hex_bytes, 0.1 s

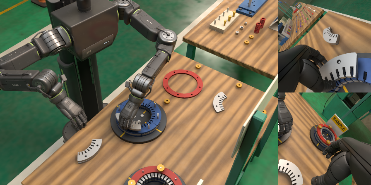R -247 936 746, 0 100 0, 87 0 -50, 54, tips 13 6 105, 17 73 105, 4 72 106, -11 72 102, -23 75 92. L -65 1097 864, -1 100 0, 62 1 78, 39, tips 12 -13 105, 18 -65 105, 3 -65 105, -10 -63 102, -23 -61 92. Base. Camera 1172, -1 72 69, 100 1 0

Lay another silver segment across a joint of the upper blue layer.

80080080080080080053F8008008008008008008008008008008008008008008007FF80381D800800800B2D800800800800800800800800800800800800800800800800800800
